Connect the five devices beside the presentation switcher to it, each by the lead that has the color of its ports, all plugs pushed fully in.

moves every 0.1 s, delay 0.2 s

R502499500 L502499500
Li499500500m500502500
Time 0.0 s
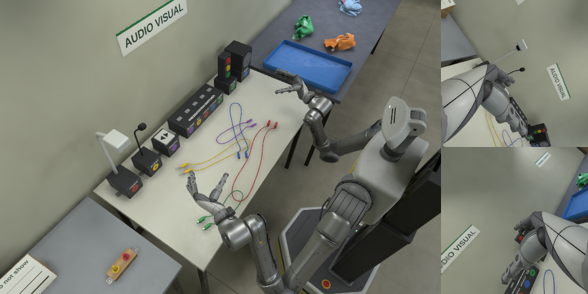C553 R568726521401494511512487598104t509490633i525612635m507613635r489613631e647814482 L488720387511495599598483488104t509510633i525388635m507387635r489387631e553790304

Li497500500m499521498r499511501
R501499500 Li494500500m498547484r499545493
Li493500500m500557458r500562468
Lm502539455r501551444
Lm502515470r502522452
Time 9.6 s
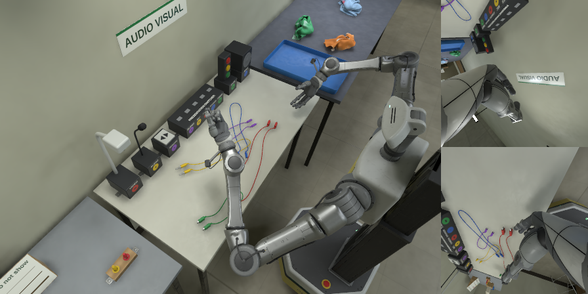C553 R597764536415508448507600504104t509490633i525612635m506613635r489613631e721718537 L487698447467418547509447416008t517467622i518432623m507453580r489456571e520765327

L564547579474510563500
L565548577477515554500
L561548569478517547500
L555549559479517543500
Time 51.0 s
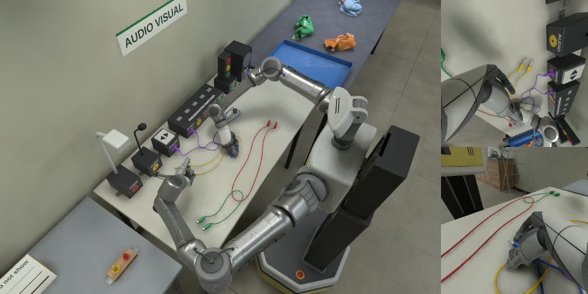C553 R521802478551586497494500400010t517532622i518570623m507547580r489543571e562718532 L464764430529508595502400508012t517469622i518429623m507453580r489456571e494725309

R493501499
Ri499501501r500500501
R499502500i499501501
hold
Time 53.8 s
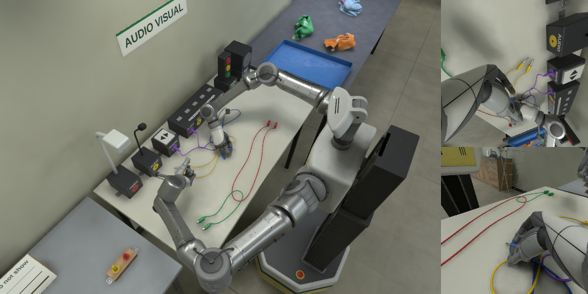C553 R512802477551586497494500400000t518540622i519563624m507547580r489543571e557721527 L464764430529508595502400508012t517469622i518429623m507453580r489456571e494725308

R510485502t502516494i503485493m500500497r500500497
R518481505t501514495i502487494m500500497r500500497
R524477507t501514494m500500497r500500497
R525477507t502517493i500485492m500500497r500501497
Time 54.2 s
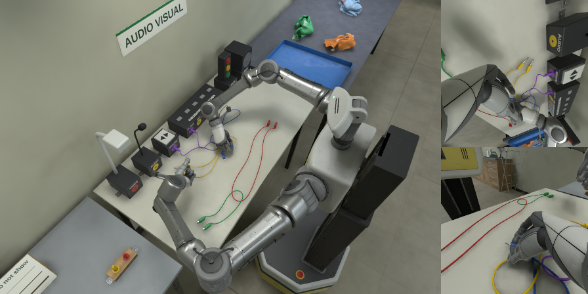C553 R514798478551586497494500400000t518541622i521561623m507547575r490543567e559718528 L464764430529508595502400508012t517469622i518429623m507453580r489456571e494725308

R520481506t502520491i502482490m500500497r500501497
R512489503t503523489i501479487m500500497
R505495501t503526487i501477485m500501497r499501498
Rt503521490i504481489
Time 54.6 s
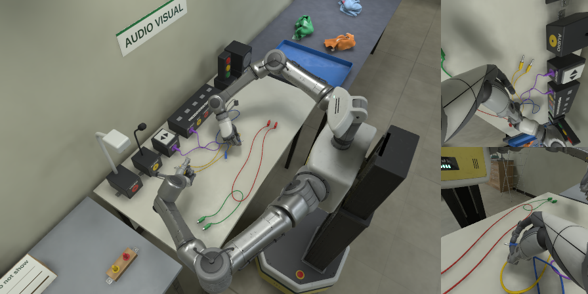C553 R523789480551586497494501400000t518541623i523560624m507547571r490544563e567709535 L464764430529508595502400508012t517469622i518429623m507453580r489456571e494725308

Rt502516493i503486492m500501498r500501498
Rt502516493m500501499r500502499
Rt502516493
R502500501t502516493
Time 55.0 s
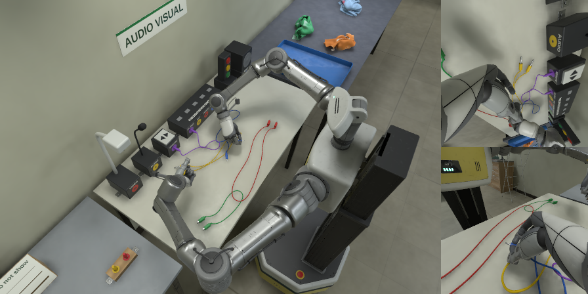C553 R524788481551586497494500400000t518541623i519561624m507548568r489545560e567708535 L464764430529508595502400508012t517469622i518429623m507453580r489456571e494725308

Rt502516493
Rt502516493
Rt502516493
Rt502516493
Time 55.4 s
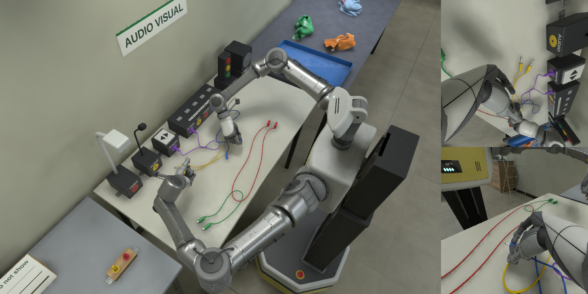C553 R524789481551586497494500400000t518541623i521561624m507549567r489547560e568708535 L464764430529508595502400508012t517469622i518429623m507453580r489456571e494725308

Rt502516493
Rt502516493
Rt502516493
Rt502516493
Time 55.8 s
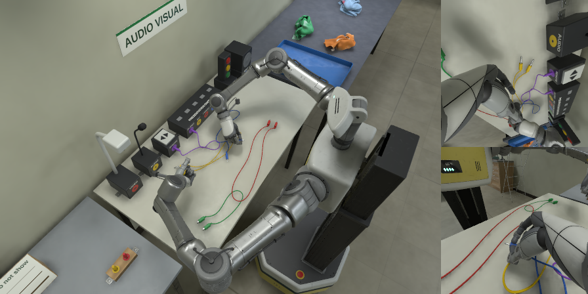C553 R524789481551586497494500400000t518541623i521561624m507549567r489547560e568708535 L464764430529508595502400508012t517469622i518429623m507453580r489456571e494725308

Rt502516493
Rt502516493
Rt502516493
Rt502516493
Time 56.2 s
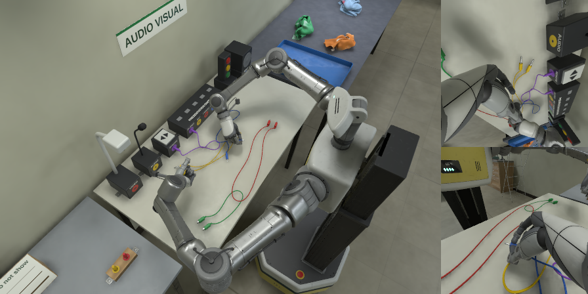C553 R524789481551586497494500400000t518541623i521561624m507549567r489547560e567708535 L464764430529508595502400508012t517469622i518429623m507453580r489456571e494725308

Rt502516493
Rt502516493
Rt502516493
Rt502516493
Rt502516493
Rt502516493
Rt502516493
Rt502516493
Rt502516493
Rt502516493
Rt502516493
Rt502516493
Rt502516493
Rt502516493
Rt502516493
Rt502516493
Rt502516493
Rt502516493
Rt502516493
Rt502516493
Rt502516493
Rt502516493
Rt502516493
Rt502516493
Rt502516493
Rt502516493
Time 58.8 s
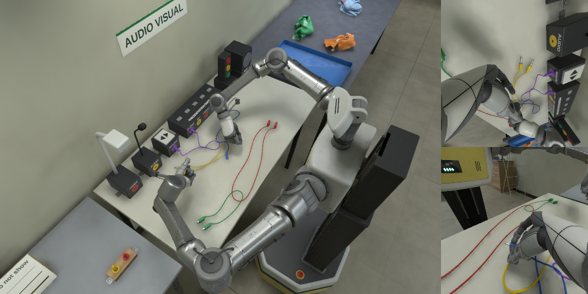C553 R524789481551586497494500400000t518541623i521561624m507549567r489547560e567708535 L464764430529508595502400508012t517469622i518429623m507453580r489456571e494725308

Rt502516493
Rt502516493
Rt502516493
Rt502516493
Rt502516493
R501499502500497501500t502516493
R500498504500493503500t502516493
R499497507500489505500t502516493
R499497510501484507500t502516493
R498496512501480508500t502516493e492493489
